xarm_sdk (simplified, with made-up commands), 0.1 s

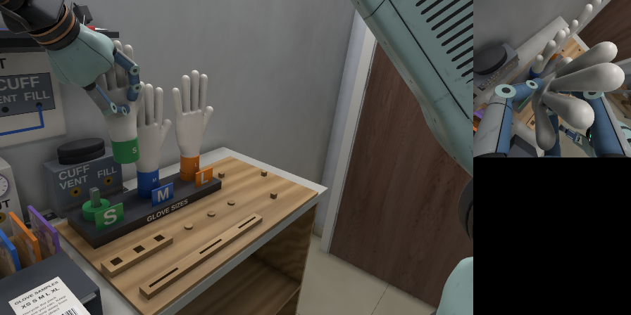R 554 21 274, 11 -67 -73, -98 -18 3, 21, tips 0 -24 147, 13 9 144, -13 9 144. Camera 83 372 424, 50 -77 -40, -82 -57 7
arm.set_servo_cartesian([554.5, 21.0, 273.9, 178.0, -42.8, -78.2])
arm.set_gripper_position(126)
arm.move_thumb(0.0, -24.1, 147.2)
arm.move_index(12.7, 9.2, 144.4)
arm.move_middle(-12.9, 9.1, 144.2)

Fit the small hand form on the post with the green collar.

arm.set_servo_cartesian([586.4, 51.7, 257.9, 180.8, -42.8, -88.5])
arm.set_gripper_position(34)
arm.move_thumb(0.0, -6.2, 139.2)
arm.move_index(10.5, -3.8, 140.2)
arm.move_middle(-14.7, 0.0, 143.0)
